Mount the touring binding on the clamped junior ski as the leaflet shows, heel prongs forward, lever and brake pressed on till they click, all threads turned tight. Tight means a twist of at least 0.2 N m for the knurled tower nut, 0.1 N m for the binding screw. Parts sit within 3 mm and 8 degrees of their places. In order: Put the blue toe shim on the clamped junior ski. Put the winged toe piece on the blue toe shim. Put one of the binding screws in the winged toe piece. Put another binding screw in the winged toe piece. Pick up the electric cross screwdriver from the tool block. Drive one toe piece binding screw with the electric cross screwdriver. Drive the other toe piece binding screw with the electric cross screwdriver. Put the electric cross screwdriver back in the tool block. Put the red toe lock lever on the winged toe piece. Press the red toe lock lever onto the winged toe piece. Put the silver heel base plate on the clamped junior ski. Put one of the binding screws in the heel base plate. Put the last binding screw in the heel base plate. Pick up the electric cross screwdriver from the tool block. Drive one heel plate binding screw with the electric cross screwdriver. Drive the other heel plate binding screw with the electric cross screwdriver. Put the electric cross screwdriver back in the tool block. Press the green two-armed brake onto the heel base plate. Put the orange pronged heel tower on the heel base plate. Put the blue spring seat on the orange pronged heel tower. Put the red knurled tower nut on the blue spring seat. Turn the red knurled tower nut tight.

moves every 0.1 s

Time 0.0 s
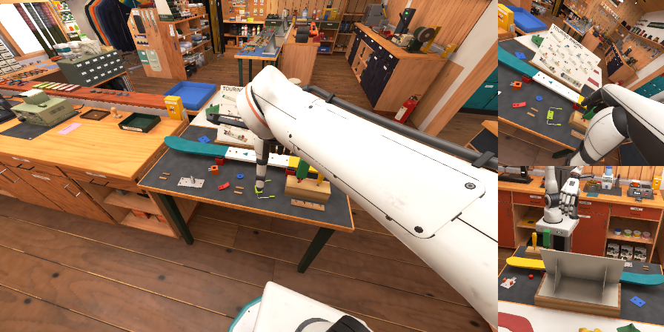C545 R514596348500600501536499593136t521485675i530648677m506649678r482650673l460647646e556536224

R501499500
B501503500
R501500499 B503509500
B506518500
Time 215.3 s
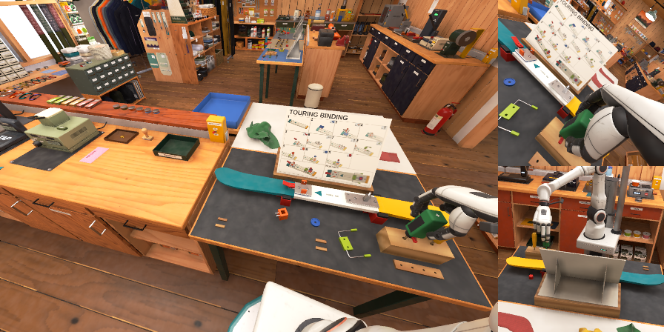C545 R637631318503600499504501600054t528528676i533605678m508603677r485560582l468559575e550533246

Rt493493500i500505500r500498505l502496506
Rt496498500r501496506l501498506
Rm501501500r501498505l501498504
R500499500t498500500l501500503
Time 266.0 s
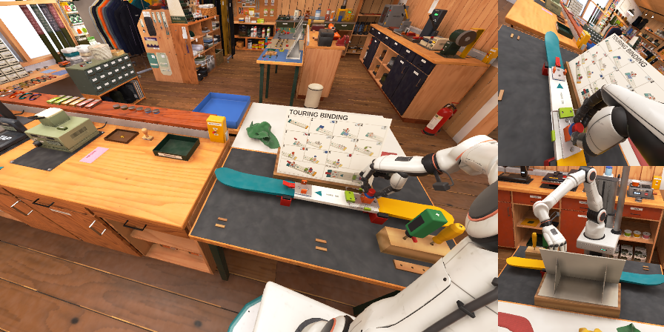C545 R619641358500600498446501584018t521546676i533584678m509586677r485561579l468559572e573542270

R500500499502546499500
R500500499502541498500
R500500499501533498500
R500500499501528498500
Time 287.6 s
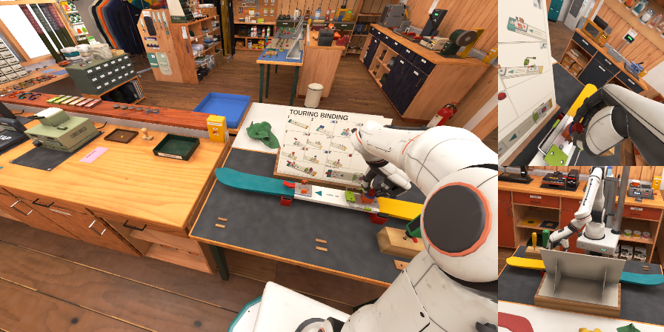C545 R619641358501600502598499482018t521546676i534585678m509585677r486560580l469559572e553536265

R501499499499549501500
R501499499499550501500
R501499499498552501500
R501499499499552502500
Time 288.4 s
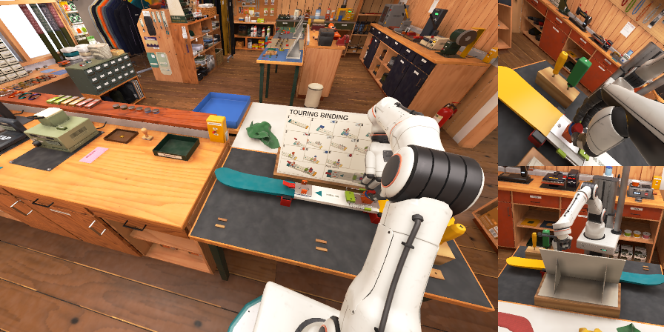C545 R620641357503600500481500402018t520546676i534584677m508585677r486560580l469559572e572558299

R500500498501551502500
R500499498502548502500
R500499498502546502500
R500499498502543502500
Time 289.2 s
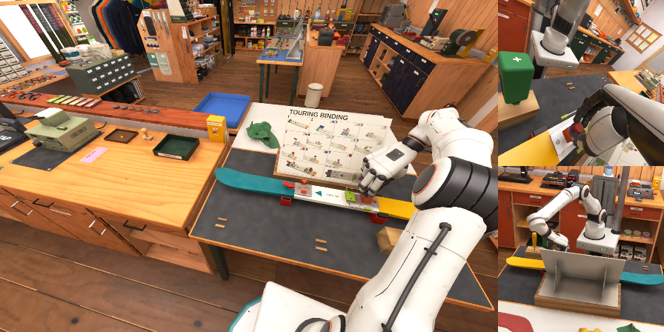C545 R620641357502600498406501467018t520546676i534585677m508586677r485561580l469559572e585561294

hold
R499499498502499501500t503513497i499496499
R499499498501498501500t501505499i499498500m500498500
R499499499501497501500t500499500i500501500m500501500
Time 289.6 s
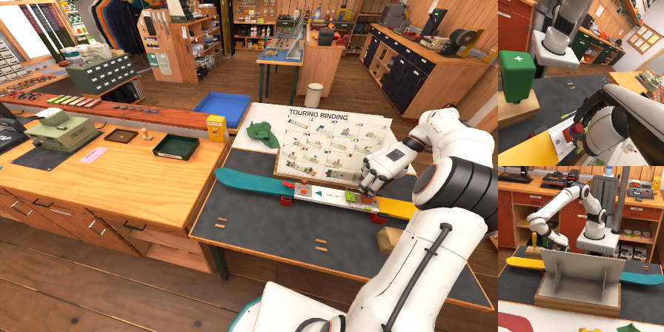C545 R620641357501600499406501465019t520546676i533585677m508586677r485561580l469559572e585561294

R499499499501494501500i500501500m500501500
R500499499500481501500t500499500i500502500m500502500
R499499500500467500500t500498500i500503500m500502500
R498500501500459500500t500497500i500504500m500503500
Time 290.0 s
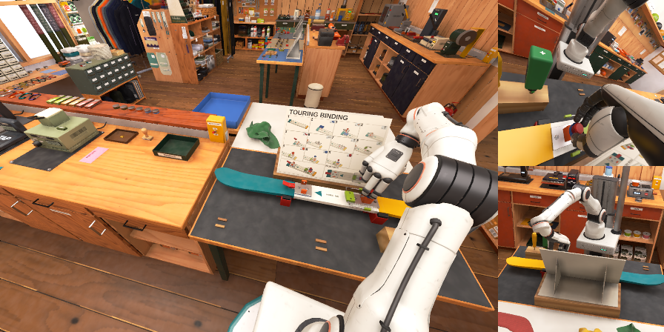C545 R620641357501600501425501434024t520543676i533588678m508588677r485561580l469559572e583563297

R498500500499455500500
R499501500499453500500t501498500m500502500r500499502l501498503
R498500500499450499500i500502500m500502500r501495505l500497504
R498499499499447499500r501498509l500497508
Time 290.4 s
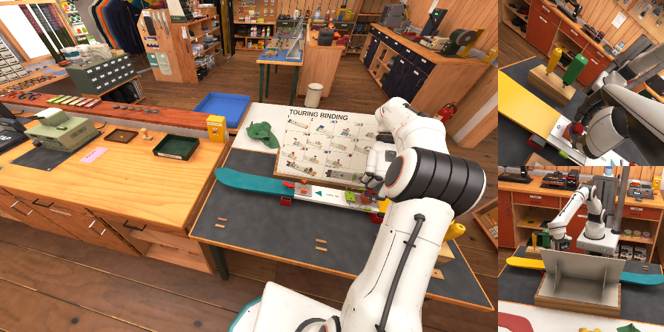C545 R620641358500600501488501401029t520541676i533591678m508591677r486557583l469557575e574560300

R498498499499447499500t501500500r501499505l500498507
R499499499499447499500r500500503l501500504
R498499500499447499500r499500503l501500502
R498499499500448499500l501500502
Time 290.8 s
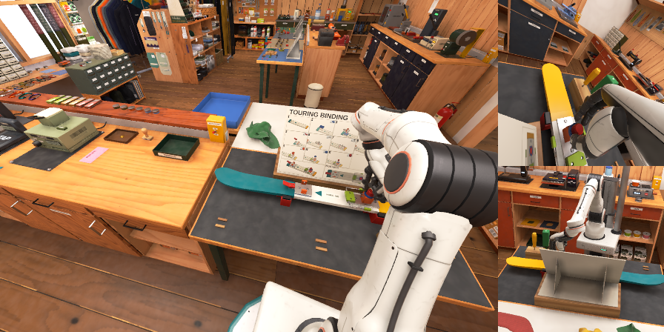C545 R620641358500600500555500416030t521541676i533592678m508592677r486557588l469556581e562548290

R498498499500448500500r500500503
R498498499500450500500r500500503l501500502
R498499499501452499500r500500503l501500502
R498499498501452500500
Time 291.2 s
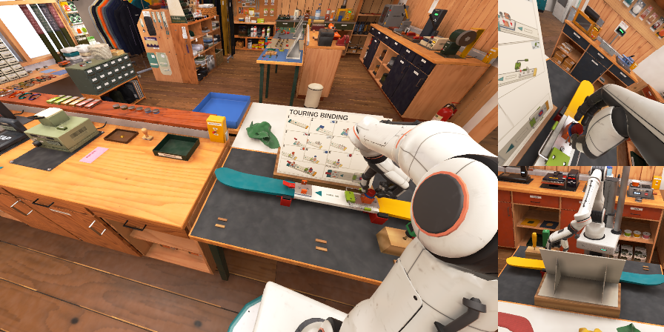C545 R620641358500600499598499479030t521541676i533592678m508592677r486557592l470556584e554538270

R498499497501454500500
R499499498502456500500
R499499498502462500500
R499499498502472500500
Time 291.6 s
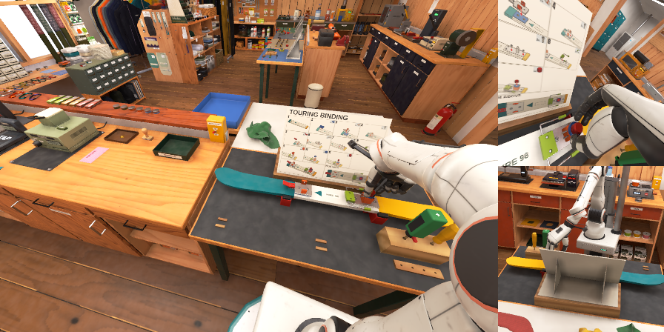C545 R619641358501600499588500548030t521541676i533592678m508592677r486557593l470556585e550534255

R499499498502480500500
R500499499501482501500
R500499499501482501500
R500499499501482500500
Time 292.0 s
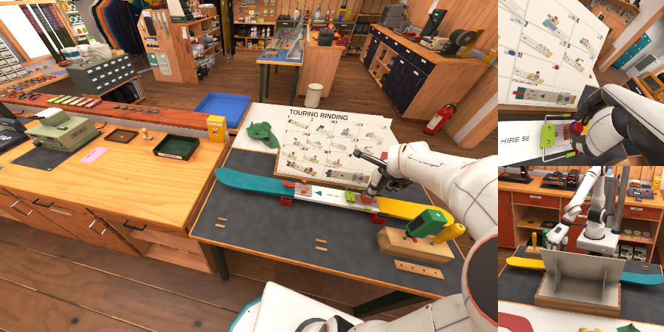C545 R619641358501600499571500571030t521541676i533592678m508592677r486557593l470556585e550533252

R500499498501483500500
R501499499501483501500
R501499499501484501500
R500500499501484501500
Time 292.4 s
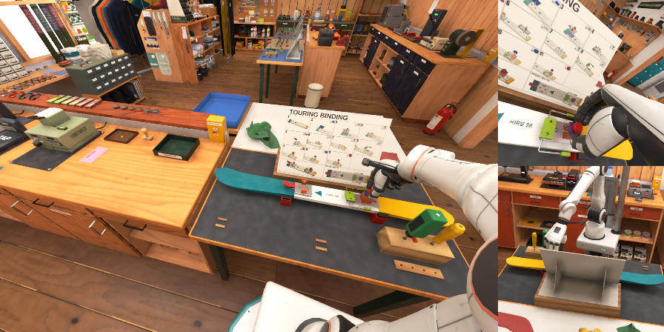C545 R619641357501600499550500587030t521541676i533592678m508592677r486557593l470556585e550533251

R500500499501483501500
R501499499501484501500
R500499500501482501500
R500499500501479501500
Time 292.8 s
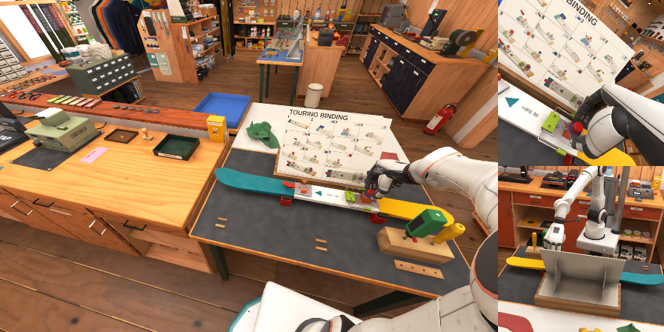C545 R619641357502600499529500596030t521541676i533592678m508592677r486557593l470556585e553534253

R500499500501477501500
R501499500501476501500
R501500500500475501500
R500500499500469502500
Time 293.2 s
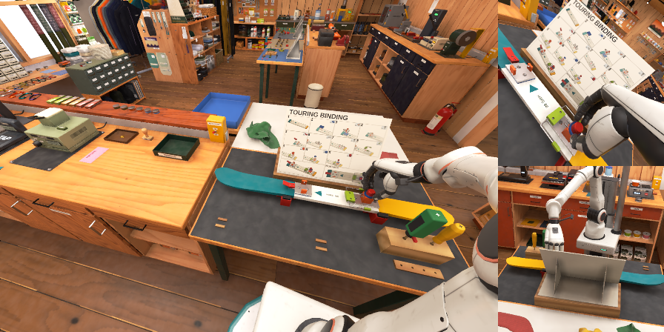C545 R619641357502600499486501599030t521541676i533592678m508592677r486557593l470556585e559535258

R500499499500463502500
R501499500500458501500
R501500500500454501500
R501501500499452502500
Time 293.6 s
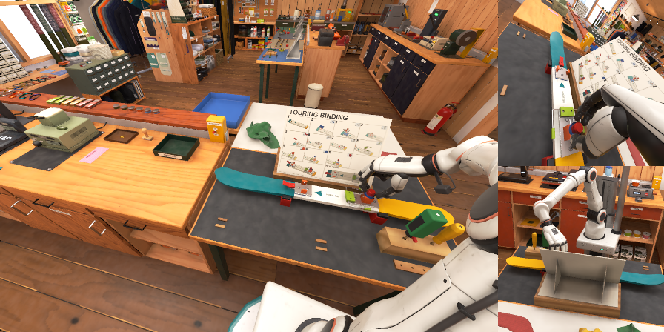C545 R619641357503600501428501569030t521541676i533592678m508592677r486557593l470556585e572541269

R500500500498450502500
R500500501498458502500t500504500i500497500m501496500
R500500501498479502500t500505500
Ri500497500m500496500
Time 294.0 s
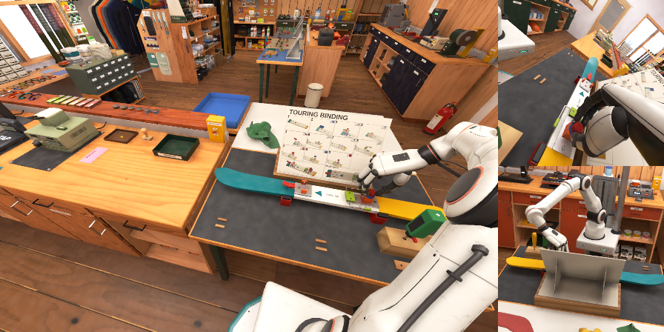C545 R620641357502600501404501528025t521544676i533590678m509589677r486557593l470556585e582550281

R499499499499501501500t500504500i500497500m500496500
Rt500499500i500497500m500501500
Ri500497500m500501500
Ri500496500
R499500499500508500500t501504499i500499500m500498500
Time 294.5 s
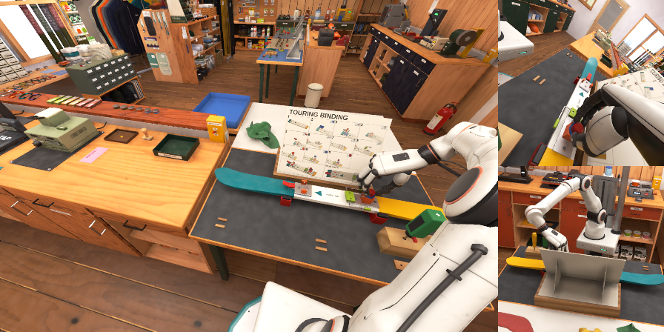C545 R619641357501600500404501529023t521544677i534586678m509589678r486557593l470556585e582551282

R499500499500527500500t502515496i499496498m500494498r500500497l500500497
R500499499501543500500t502522494i498492497m499491497r500500496l501500496
R499499498501550499500t503528491i498489496m499488495r500500496
R499499499501549499500t504530489i498486495m499487495r500500496l501501496
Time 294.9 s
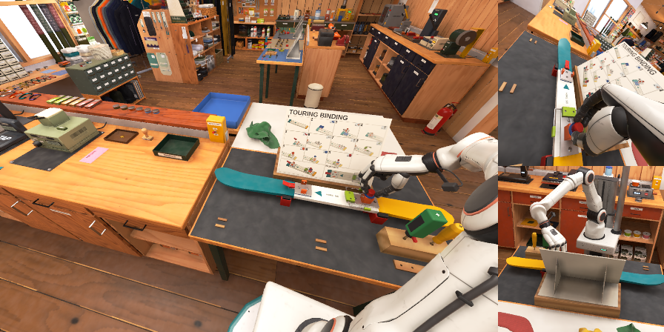C545 R619641357500600499427501568018t521547676i533586677m509587677r486557590l470556582e574542271

R499499499502546499500t505533487i498485494m500486494r500500496
R499498499502542498500t505534486i497484494m500486494r500501496l501501497
R498498499501536498500t505534487r500501496l500501497
R499498499501530498500m499486494r500501496l500501497
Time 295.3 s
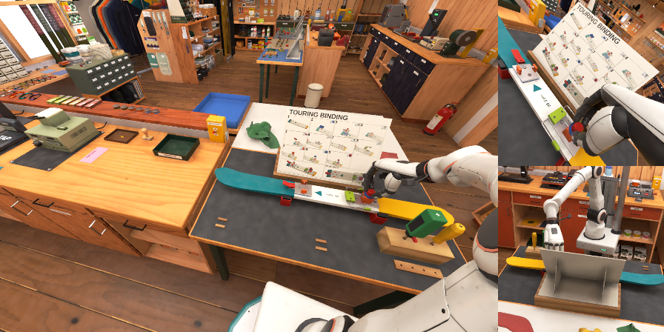C545 R619641357500600499485501599016t520548676i534585677m509586677r486558586l470557578e560536259

R499498500501527499500
R499499500501525499500r499501497l500501497
R499499499500521499500
R500499500500518498500
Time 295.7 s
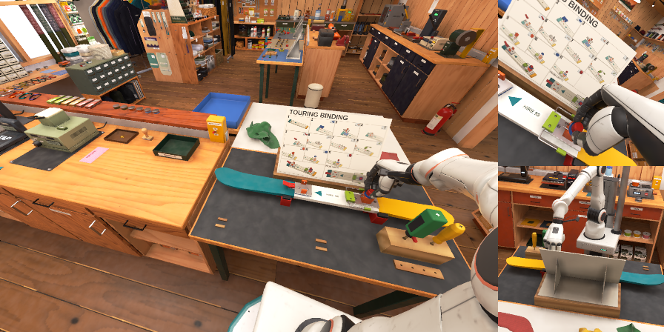C545 R619641357499600500528500596016t520548676i534585677m509586677r486559581l469559574e553534253

R500499500500516499500t505533487r500502498l500501498
R500498500500516499500
R500499500500516499500
R500499500500517499500
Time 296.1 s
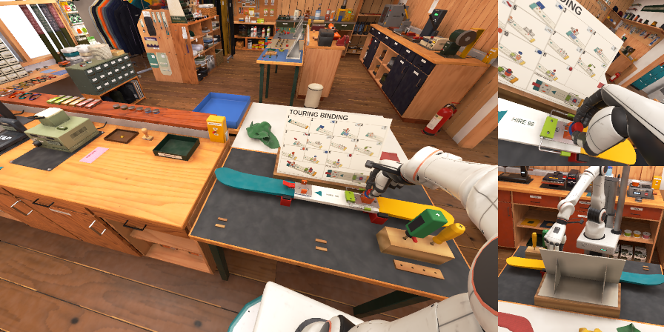C545 R619641357500600500549500587016t520548676i534585677m509586677r486560579l469560572e551533251

R500498500500517500500
R500498500500516500500
R500499500499516499500
R500499500499517499500
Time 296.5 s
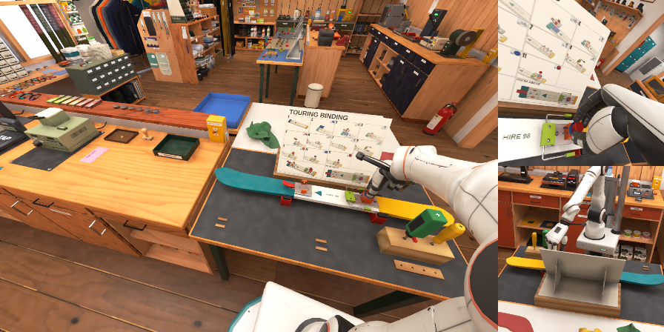C545 R619641358500600500572500570016t520548676i534585677m509586677r486560579l469560572e549533251

R500498500500517500500
R500499500500520500500
R501499500499526500500
R501498500499531499500
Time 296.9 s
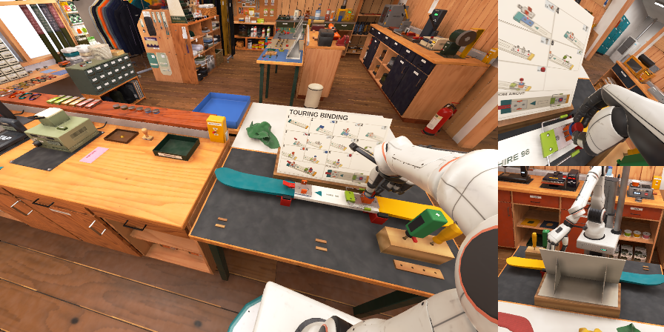C545 R619641358500600501590500544016t520548676i534585677m509586677r486560579l469560572e550534254

R501498500499535499500
R501498500499541500500
R502498499499546500500
R502498499499548500500
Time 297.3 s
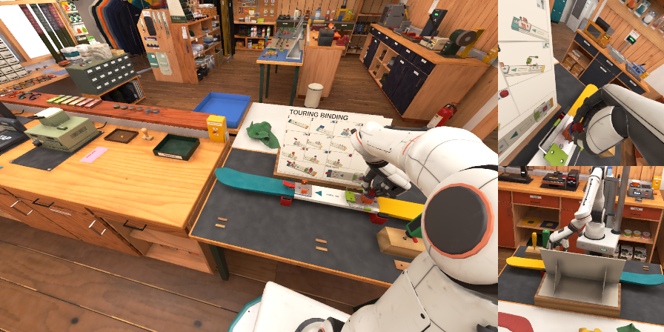C545 R619641358501600502600499493016t520548676i534585677m509586677r486560579l469560572e553537267

R502499499499549501500
R501499498499550501500t509534486m499485493r499501500
R501499497498551502500
R500499496499550502500
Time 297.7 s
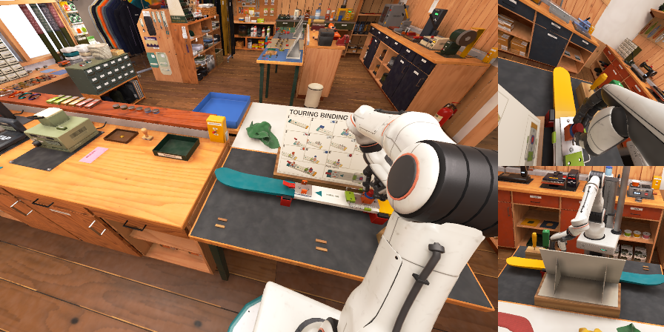C545 R620641358502600501561500421015t514548675i534583677m509587677r485561579l469560572e561546287

R500499496499547502500t514534487i497487495m499484493
R500499497500541502500
R500500498500536502500t517534487i497486495m500487495
R501500498500534502500t518534487i496484494m500489495
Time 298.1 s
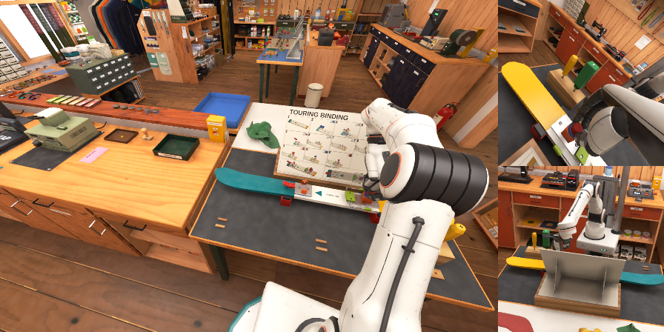C545 R619641358502600500510500401013t512549675i534584677m508582676r485561579l469560572e570556298

R502500498500534502500
R502500498501534501500t520533487
R503500498501533501500
R504500497501534501500t522531487i496481492m500494497
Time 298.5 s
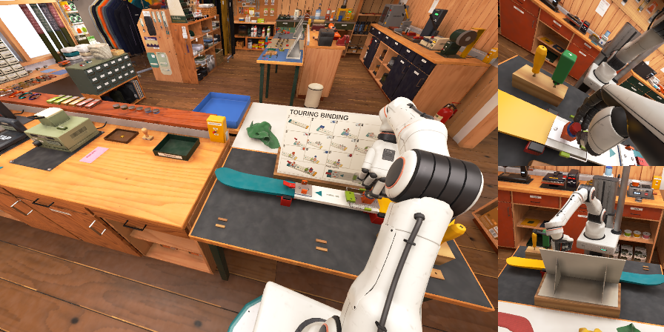C545 R619641358502600500455501411008t511553674i534585677m508578674r485561579l469560572e578562301

R504501497501533501500
R504504496500533501500t512526490i497482494m500492497
R505506495500533501500t510520493i499486496m500494498
R505506495501533501500t511521493m500493498l501500501
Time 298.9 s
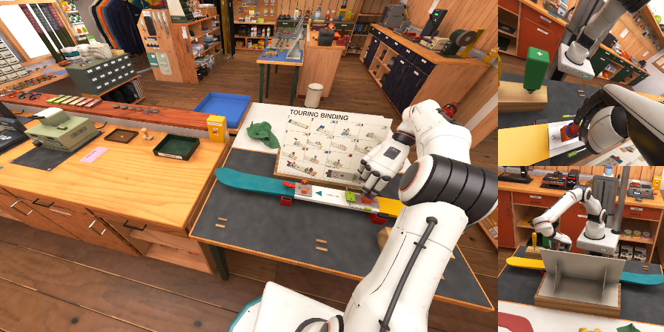C545 R619640358502600499422501438000t512561671i532581676m508577673r485561579l469560572e583563298

R505506496501528501500t513522492i498487496m499492497
R504506496501516501500t514518494i498489497m499492497
Rt513513496i498491498m499493498r500500501l501499501
Rt513508499i498494499m500495499l501499502
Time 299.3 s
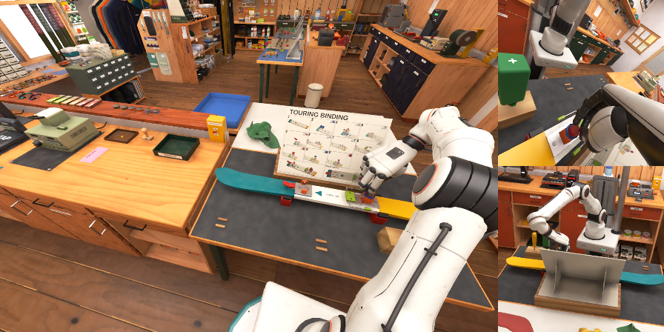C545 R618640358500600500406500467000t510563671i533578676m508578675r485561580l469559573e585561294

R505506496t513504500i499497499m501497500r500499502l501499502
Rt512502501i499498500m501498500r500499502l501499502
Rt511494502i500504500m501503500r501497504l502498503
Rt509483504i500511501m500510501r501497506l501499504
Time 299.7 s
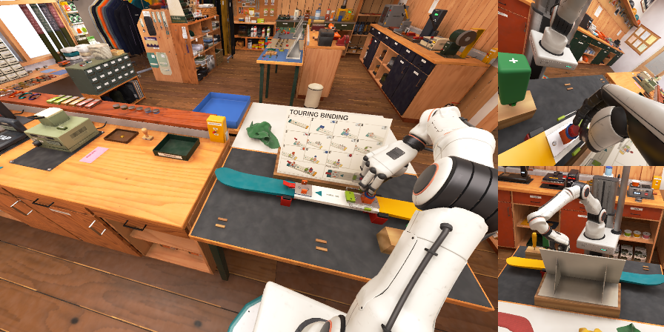C545 R619640358500600500406500466000t509562672i533579677m509579676r485560583l469558575e585560294

Rt508478505i501514502m500513502r500498510l501498508
Rt509475506i501512501
Rt512475506i500505501r499501505l500499506
Rt512487502i500501500r500500502
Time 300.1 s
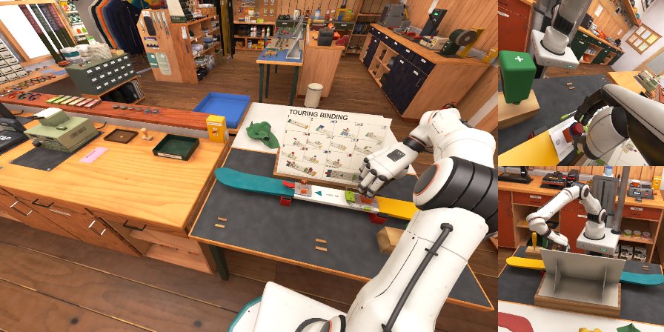C545 R620641357501600500406500466033t518539676i534594678m509593678r486557593l470556584e585561294

Rt504499501
R499499500500496500500t500505500
R499499499500484500500
R499499499500475500500
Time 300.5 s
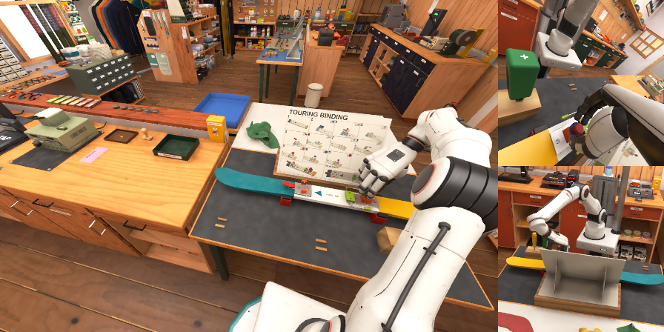C545 R620641357500600500410500456033t522538677i534593678m509593678r486557594l470556585e585562295

R499500500500472500500
R500500500499476499500t499506500i500495500m500495500
Ri500494500
R499500499499498500500t500506500i500494500m500494500
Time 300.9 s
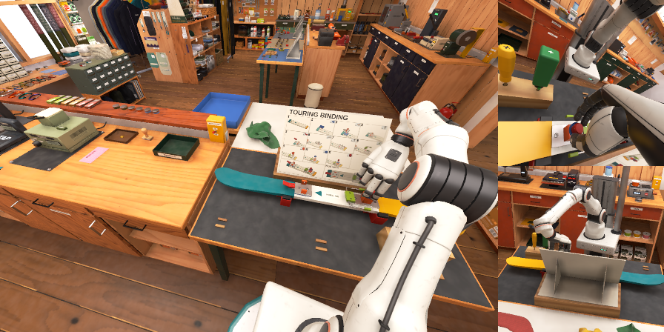C545 R620641357501600500428501431027t521542677i534591678m509591678r486557594l470556585e582563299

Rt500502500i500494500m500499500
R499500499500501500500t500501499i500494499
Ri500494500
Rt500506499i499498500m500497499
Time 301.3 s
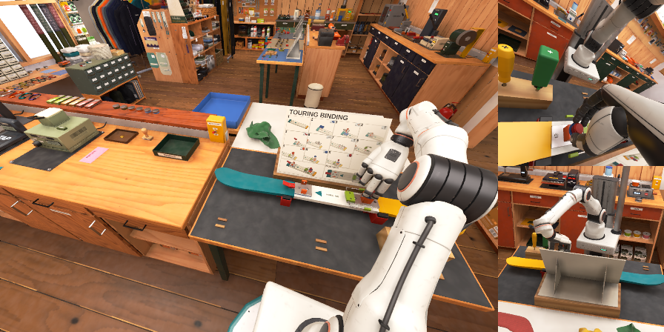C545 R619641357501600500428500431022t521543677i534583678m509589678r486557594l470556585e582564299

R500499499500503500500t502520495i498493498m500491497r500500497l501500497
R500499499500510500500t503530491i497488495m499486494r500500496l501501496
R499499499500516500500t503529490r500500496
R499499499501518500500t504530490i498488495m499484493r500500496l501501496
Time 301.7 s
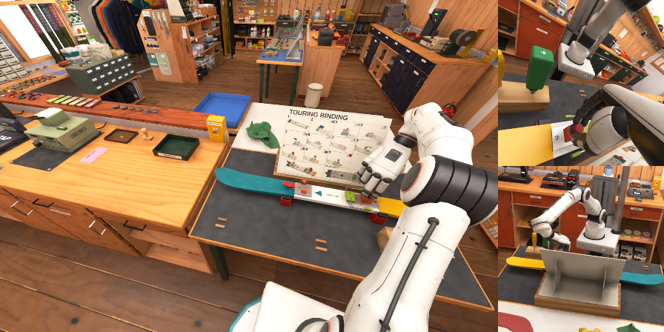C545 R620641357501600499421500439019t519545677i533582678m509589679r486557591l470556582e584563298

R499499500501518500500t507533488i498487495m499482492r500500496
R498499500501519500500t509536487i497485495m499479491r500500496l501501497
R498499501501516500500t511538485i496485494m498477489r500501496l500501497
R498499501502509500500t513538485r500501496l500501497
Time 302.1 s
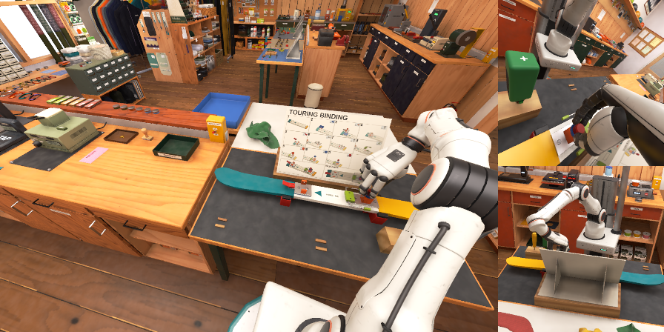C545 R620642357501600498407500464017t514547676i534580678m510591679r486557586l470557577e585562295

Rt515537486m498476489r500501496l500501497
Rt516537486r499501496l500501497
hold
Rt518542482i496483493m499473487r499502498l500501498
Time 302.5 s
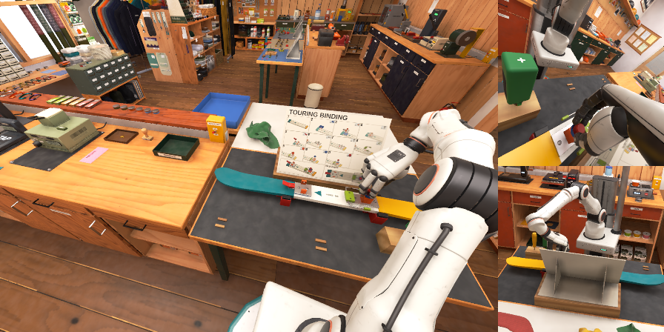C545 R620642357500600499406500466017t514547676i534580677m509591679r486558581l469559574e585561294

R497499504501504500500t518543481i496483492
R496499505501506500500t518544481m498472486r500502499
Ri494482492r500502499
R496499503502502499500
